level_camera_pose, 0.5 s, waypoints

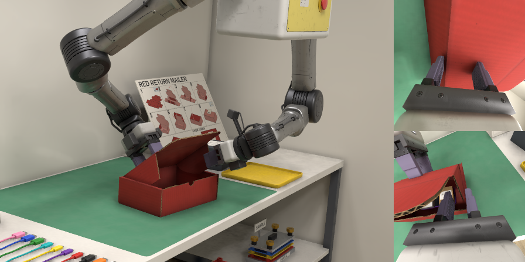R 74 429 1744, -68 47 57, 66 5 75, 26. L -92 449 1739, 52 74 -42, 58 -67 -47, 60. Camera 546, 1 20 98, 100 -7 0
R518607686432547557566505575026 L477612685552574458558433453060

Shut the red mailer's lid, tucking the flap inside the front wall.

R521589665434553554564501577026 L477613685552575458558433453060
